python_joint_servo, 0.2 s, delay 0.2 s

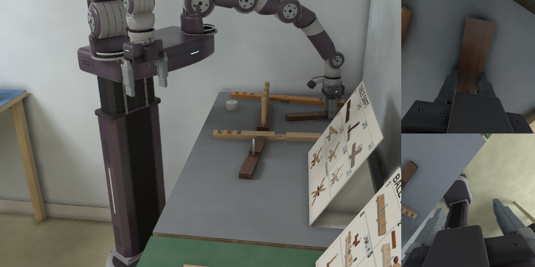R joints 15 -1 18 134 0 28 -10, 291 -251 337, 0 0 -100, -10 -99 0, 94. L joints 51 90 4 49 0 37 -4, 379 586 17, 1 1 -100, 73 -68 0, 40. Torso joints 859. Base. Camera 1244 -1006 739, -65 64 -41, 72 70 -4
right.servo_j([0.269, -0.015, 0.322, 2.341, 0.002, 0.489, -0.167])
right.gripper.move(0.094)
left.servo_j([0.895, 1.574, 0.066, 0.854, 0.001, 0.638, -0.070])
left.gripper.move(0.040)
torso.move(0.859)
base.move(0.000, 0.000, 0.000)

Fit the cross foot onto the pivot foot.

right.servo_j([0.274, -0.014, 0.322, 2.340, 0.004, 0.489, -0.173])
left.servo_j([0.839, 1.366, 0.158, 1.075, -0.001, 0.533, -0.012])
left.gripper.move(0.030)
